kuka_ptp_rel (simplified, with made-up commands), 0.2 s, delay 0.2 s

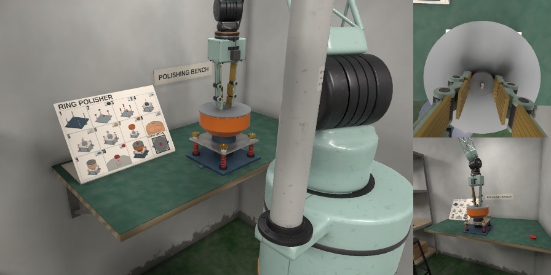R joints 26 33 120 0 28 -20, 611 -280 243, 0 0 -100, -10 -99 0, 40. Torso joints 227. Base. Camera -265 608 625, 68 -62 -39, -67 -74 1

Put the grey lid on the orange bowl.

PTP_REL {A1 0.00, A2 0.06, A3 -0.05, A4 0.00, A5 0.07, A6 0.00}
GRIP(55.9)
